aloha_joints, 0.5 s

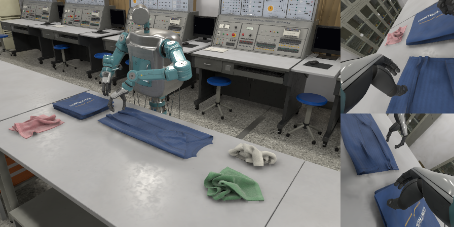R joints 34 20 -42 132 26 -98 21, 393 -51 904, 0 -1 -100, 79 62 0, 44, tips 15 17 125, 21 76 125, 4 76 125. L joints 82 60 -88 116 58 -51 34, 496 209 902, 0 0 -100, -86 51 0, 44, tips 15 -18 124, 21 -76 125, 4 -77 125. Torso joints 286. Base. Camera 1377 1540 1598, -64 -64 -42, -71 70 0
[1.435, 1.055, -1.537, 2.029, 1.004, -0.883, 0.600, 0.46, 0.015, -0.018, 0.124, 0.021, -0.076, 0.125, 0.004, -0.077, 0.125, 0.588, 0.343, -0.734, 2.311, 0.451, -1.706, 0.372, 0.46, 0.015, 0.017, 0.125, 0.021, 0.076, 0.125, 0.004, 0.076, 0.125, 0.286, 0.000, 0.000, 0.000]

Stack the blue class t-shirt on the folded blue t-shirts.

[1.482, 0.922, -1.585, 1.832, 1.281, -0.772, 0.160, 0.45, 0.015, -0.018, 0.124, 0.021, -0.077, 0.125, 0.004, -0.076, 0.125, 0.666, 0.269, -0.825, 2.193, 0.618, -1.611, 0.152, 0.46, 0.015, 0.017, 0.125, 0.021, 0.076, 0.126, 0.004, 0.077, 0.126, 0.286, 0.000, 0.000, 0.000]
